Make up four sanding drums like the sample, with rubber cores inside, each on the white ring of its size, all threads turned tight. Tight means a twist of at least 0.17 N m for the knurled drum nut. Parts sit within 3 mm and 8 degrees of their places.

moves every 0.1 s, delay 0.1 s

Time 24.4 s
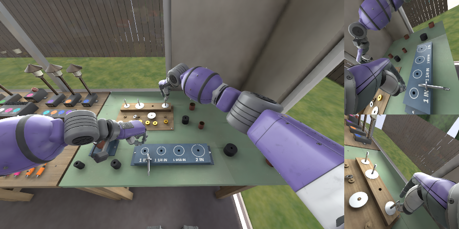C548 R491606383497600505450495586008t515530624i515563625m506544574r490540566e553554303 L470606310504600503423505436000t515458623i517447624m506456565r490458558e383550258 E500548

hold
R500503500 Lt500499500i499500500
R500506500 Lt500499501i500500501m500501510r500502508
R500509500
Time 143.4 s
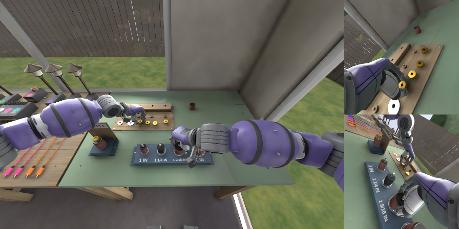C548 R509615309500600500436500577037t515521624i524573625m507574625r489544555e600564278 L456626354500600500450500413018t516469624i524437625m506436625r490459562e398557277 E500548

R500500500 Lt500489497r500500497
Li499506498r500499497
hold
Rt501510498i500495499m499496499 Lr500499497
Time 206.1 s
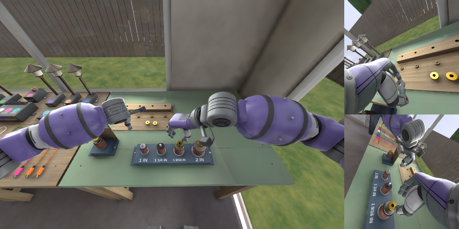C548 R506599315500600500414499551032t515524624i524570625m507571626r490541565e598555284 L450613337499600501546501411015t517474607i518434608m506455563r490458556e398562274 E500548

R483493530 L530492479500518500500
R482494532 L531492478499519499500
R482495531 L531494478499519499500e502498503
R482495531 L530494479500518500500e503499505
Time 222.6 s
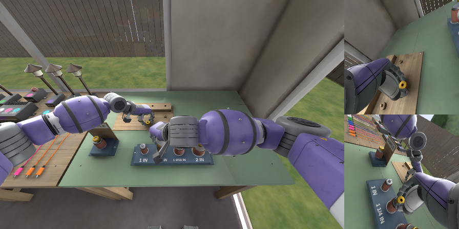C548 R489607309500600500436500577018t515530624i524562625m507564625r490543556e581565291 L467626352500600500423500436019t515470624i524436625m506436625r490459558e404560281 E500548

Rt500498500i500502500m500501500 L501487494
R500499500t500498500i500502500m500502500 L501483487
R500494500t500498500i500503500m500502500 L502480477t501492498i499505499r499499499
R500489500t500495500i500507500m500505500r500499502 L503477469
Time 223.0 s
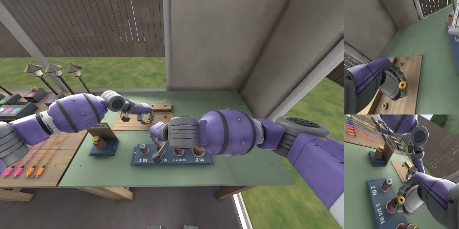C548 R489607309500600500437500577023t515527624i524564626m507566625r490543556e580565291 L467620348500600500424500436019t515470624i524436625m506436625r490458557e399557278 E500548

R502485500t500496500r500499505 L503476463t501490498i499506499m500504499e480486484
R507483501r500497506 L503478461500501500500t502489497m500505498e481486483
R518484502i500501500r500498506 L503479459i499507498
R529485503r500499505e529483491 L503480459t502488497i499508498m500506498
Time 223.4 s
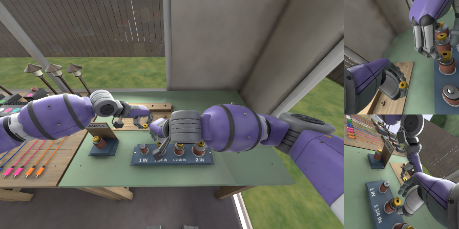C548 R491600309500600500437500577032t514523624i524570625m507570625r490541561e584561291 L469610332500600501423501436018t515469624i524436625m506437625r489457556e390551270 E500548

R538487504500499500500e538481484 L504483461
R543488505r500500502e542482478 L504485463
R538492504e535486478 L503490469
R529495503r500500501e526488481 L502494476
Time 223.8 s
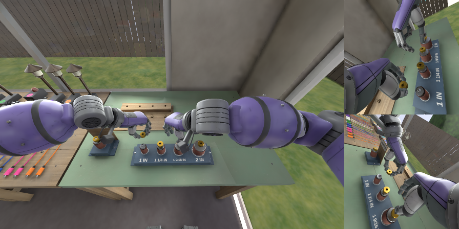C548 R506595311500600500436500577032t514523624i524570625m507570625r490540565e597555285 L470603317500600501423501436018t515469624i524437625m507437625r489457556e386548264 E500548

R520497503 L501499484
R512498502 L500502492
R505500501 L500502497
L500501499
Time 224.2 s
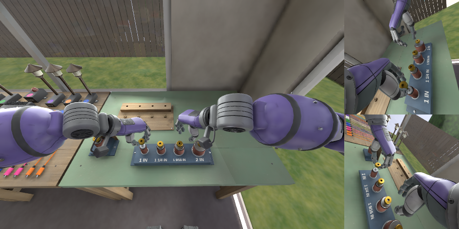C548 R515594312500600500436500577032t514523624i524570625m507570625r490540566e606551279 L470602309500600500423500436018t515469624i524437625m507437625r489457556e384547261 E500548

hold
hold
hold
L499501501500499501500
L499503501
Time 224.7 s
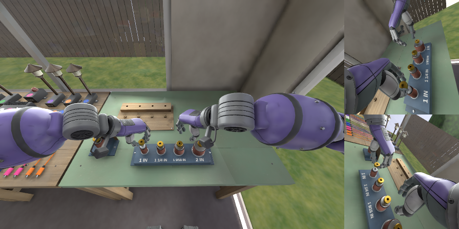C548 R515594312500600500436500577032t514523624i524570625m507570625r490540566e606551279 L470602309500600500423500436018t515469624i524437625m507437625r489457556e384547261 E500548

L500504500
L500504500
L500504500
L500504500
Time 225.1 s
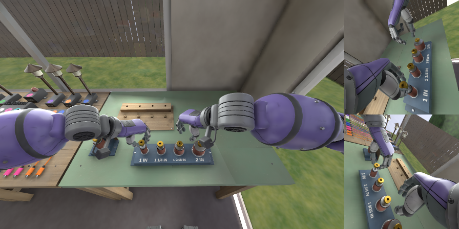C548 R515594312500600500436500577032t514523624i524570625m507570625r490540566e605551279 L470604309499600500424500436018t515469624i524437625m507437625r489457556e385548261 E500548

L500504500
L500503500
L500503500
L500503500
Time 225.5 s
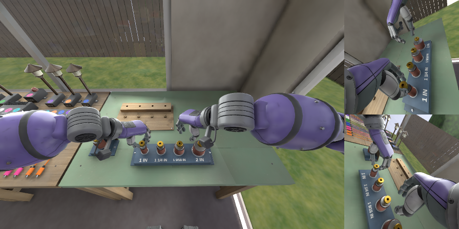C548 R515594312500600500436500577032t514523624i524570625m507570625r490540566e605551279 L470606309499600500424500436018t515469624i524437625m507437625r489457556e385549261 E500548

L500503500
L500502500
L500502500
hold
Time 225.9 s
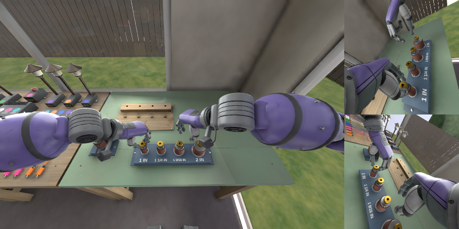C548 R515594312500600500436500577032t514523624i524570625m507570625r490540566e605551279 L470607309500600500424500436018t515470624i524437625m507437625r489457556e385549261 E500548

hold
R499502499t501501500 L500501500500498500500t502491498i499505499m500503499
R496504499500501500500 L500501500500495500500t500497500i500501500m500501500
R493508497500503500500 L500501500500491500500t500501500i500499500m500499500
R490511496500504500500 L499501500500488500500t500501500i500498500m500498500
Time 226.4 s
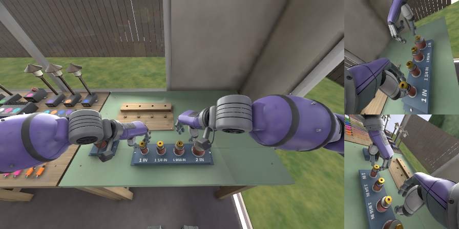C548 R514595311500600500437500578032t515524624i524570625m507570625r490540566e605552279 L470607309500600500427500432019t515471625i524437626m507437625r489457556e385550261 E500548

R489512496500504500500 L499501500500487500500t501502500i500498500m500498500
R490510496500504500500 L500500500500488500500t500502500i500497500m500497500
R493508497500503500500 L500500500500491500500t500504500i500495500m500495500r500501502
R495505498 L500500500500495500500r500501505
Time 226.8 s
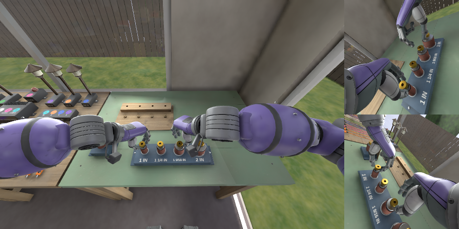C548 R510600310500600500442500582032t515524624i524570625m507570625r490540566e600558282 L470607309500600500441500419026t515473625i524433626m507433625r489457556e386553261 E500548

R498503499500501500500 Lr501503506
L501500500r501502506
Lt500501500i499500500r501501505
hold
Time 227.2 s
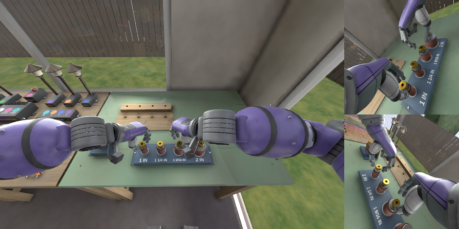C548 R509601309500600500443500582032t515524624i524570625m507570625r490540566e599558282 L470607309500600500443500418031t515475625i524430626m507430625r490460563e386553261 E500548

Lr500500502
R500503500
R500507500
R500510500
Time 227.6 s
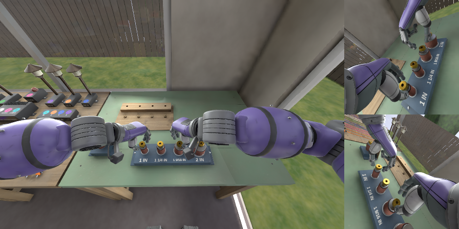C548 R509602309500600500443500582032t515524624i524570625m507570625r490540566e599559282 L470607309500600500443500418031t515476625i523430626m507430625r490460566e386553261 E500548

R500511500
R500510500
R500507500t500502500i500497500m500498500 Lt500497500i500504500m500503500
R500505500t500505499m499497499 L500500500500502500500t500494500i500506500m500505500
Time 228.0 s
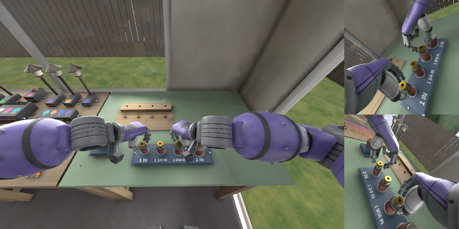C548 R509606309500600500443500582031t515524624i524570625m507570625r490540566e599561280 L470607309500600500443500418030t515476625i523431626m507431625r490460566e386553261 E500548

R500503500500497500500t500502500i500498500m500498500 L501501500500506500500i500506500m500505500
R500502500500482500500t500505499i500497499m500497499r500500499 L501501499500520500500t500499500i500502500m500501500e497486502
R501501500500466500500t500499501i500501500m500500501r499500500 L500500499500535500500t501493498i500504499m499503499r500500499
R501500500500459500500i500501500r500500501e512469504 L500499501500540500500t501486496i499507498m499506498r500500497
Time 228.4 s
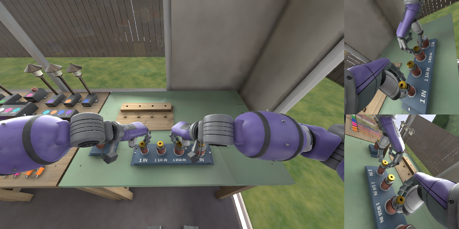C548 R509607309501600500423500564024t515528624i524567625m506567625r490540566e602557280 L470607309499600500421499439021t515471624i523436626m506435625r490460565e385548262 E500548

R500499501500457500500m500501500r500500501 L500500502500541500500t502483495i499509497m499508497
R500498502500457500500t500499500 L500500501500542499500t501485495m500507497r500500497
R500499501500457501500 L500499501500543499500t500485496r500500497
R500500501500457501500 L501499501500543500500t500487496m500506498
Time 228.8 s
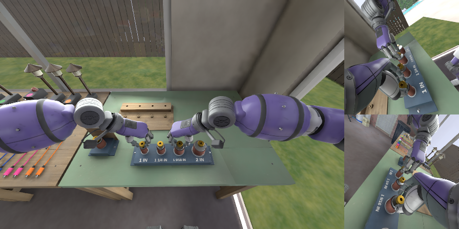C548 R510607309501600501401501514027t515526625i524568625m506568625r490540567e603548283 L470607309500600500401500487017t516469624i524437625m506437625r490460562e386546266 E500548

R500499501500453500500 L501499501500547500500m500505498r500500497
R499499500500449500500 L501499500500551500500t499488496i499507498r500499497
R499500500499446500500 L501499500500553500500t499489497m500504499e533503536
R500500500499444499500 L501499500500556501500i499506498r500499498
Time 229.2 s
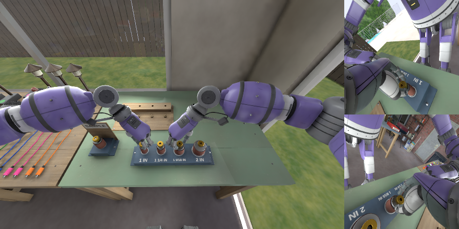C548 R509607309500600501416500445027t515526625i524568625m506568625r490540567e594548290 L470607309500600501417500556018t516470624i524437625m506437625r490459558e395549277 E500548

R500499500500443499500t500505500i500496500m500496500e454496524 L500499500500556501500r500499498
R500500499501444499500i500495500 L500499500500555501500t499490498
R500500500501462499500m500496500 L501499500500538501500t500494498i499503499m500502499
R500501499500504499500t500506498r500500499e502499500 L501499500500496501500t500499500i500501500m500501500r500500501e499498500
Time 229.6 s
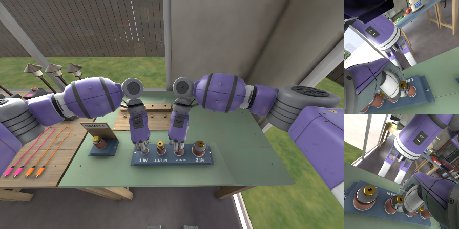C548 R509607309499600500482500402021t515529625i524565625m506565625r490540567e575548300 L471607309501600500482500598018t515470624i524437625m506437625r490458556e410550291 E500548

R501501500500540500500t501513496i499495498m500496498r500500497e532501488 L500499499500460501500t500501500i500499500m500499500r500501501e475498483
R501500500500553500500t501517495i499494498m499494498 L500499499500447501500t500502500i500499500m500498500
R500500499500556500500t502514496m499494497r500500497 L499500500500445501500t500502500i500498500m500497500
R500500499500557500500i499493498m500493497r500500497e544497474 L499500500500444500500t500502500i500498500
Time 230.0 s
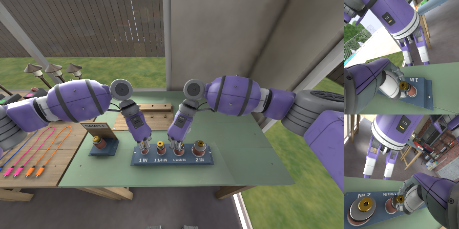C548 R509607309501600500425501434017t514532624i524564625m506564625r490540563e588549294 L470607309499600500425499566023t515473624i524435625m506435625r490459557e399550282 E500548

R500499499500554501500r500500497 L499500499500447499500
R500499500500550501500t503512496m500494498r500500497 L499500499500450499500i500498500m500499500r500500502e473491468
R500500499500546501500i498494498r500501497 L499501499500454500500r500501505
R499500499500545501500t503512497m500495499e516515480 L500501500500455500500r500501506
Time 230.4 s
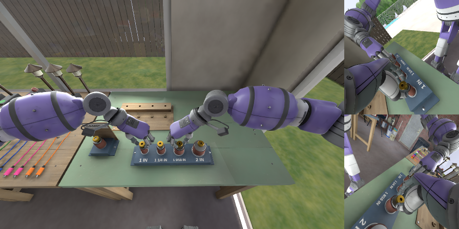C548 R510607309501600500400501494017t515531624i524563625m506564624r490540560e599547287 L470607309499600500400499505026t515474624i524433625m506433625r490459558e390547271 E500548

R499499499500543501500r500501497e508535478 L500500499500457500500r500500506e489503479
R500499500500545500500m500495498e500541481 L501500498500456500500t500496500i500505500m500504500r500500505e494516480
R500500500500547500500 L501500499500454500500t500494499i499503499m500502499r500500502e500528483
R499499501501543501500t502509498i500496499m500496498r500501499 L500500501501458500500t500498500i500502500m500502500r500500501
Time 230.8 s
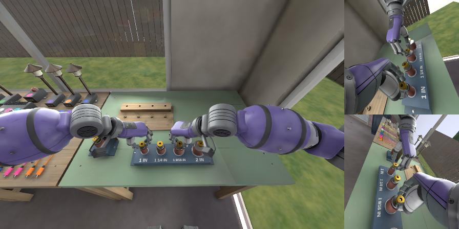C548 R509607309500600500423501564017t515531624i523564625m506564625r490541557e602561278 L471607309499600499424499436021t515471624i524436625m506435625r490460566e385552260 E500548

R499499501501510501500t501503500i500499500m500499500r500500501 L499500502501490500500t500497499i500501499m500502499
R500500501500474499500t500500499i500501500m500501500 L499500501500526500500t501490497i499505499m500506498r500499498
R500500500500457499500t500499500i500502500m500502500 L499500501500542500500t502481494i499509498m500509497r500500497
R500500500500454500500t500499500i500502500m500502500e504474511 L500500501500545500500t502479493i499510497m500511496
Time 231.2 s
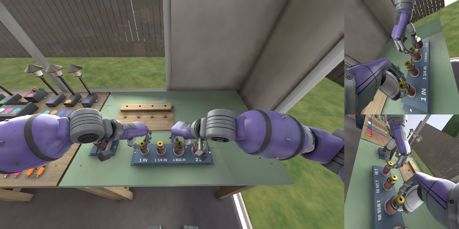C548 R509607309500600500417500556020t515530624i524565625m506564625r490541558e602561278 L470608309499600500417499444018t516469624i523437625m506436625r490459565e385553260 E500548

R501500501500455500500t500498500i500503500m500502500 L500500501500545499500t500480493r500500497
R501500502500454500500i500501500m500502500 L500500501499547499500t499482494m500509496r500500497
R500500501499453500500t500498500r500499502 L501499501500548500500t498485495i498506498m500508497
R499500501499449499500r500499505 L501499501500552500500t498486496r500500497e526506534
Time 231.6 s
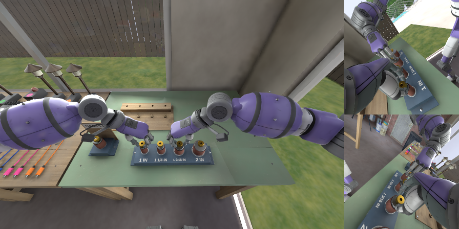C548 R510607309500600501400500491025t515527624i524567625m506567625r490541558e601553283 L470607309499600500400499508016t517468624i524439624m506436625r490460561e389552267 E500548

R499500500500445500500i500501500r500499506 L501499501499555500500t498487496i499505499m500507498
R500500500500444500500r500500505 L501499500499556500500t498488496m500506498r500499497
R500500500500444499500t500502500i500500501m500499500r500500504 L501500500499557500500i499505499e537497537
R500500500500444499500t500504500i500496500m500495500 L501500500500557500500t497490497i499504499
